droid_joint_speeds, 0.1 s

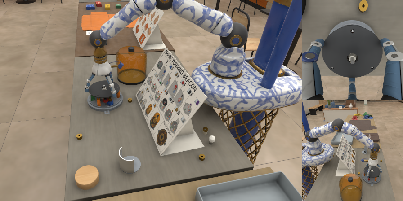R joints 20 60 14 70 -15 53 -64, 624 -121 78, -2 1 -100, 50 87 0, 142, tips 0 -81 146, 71 39 147, -72 40 145. Torso joints 582. Base. Camera 635 848 722, -20 -77 -60, -97 23 4

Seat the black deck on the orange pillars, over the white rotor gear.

[0.00, 0.02, -0.01, 0.01, -0.01, -0.04, 0.00, 0.07, 0.000, 0.000, 0.000, 0.000, 0.000, 0.000, 0.000, 0.000, 0.000, 0.000, 0.000, 0.000, 0.00]
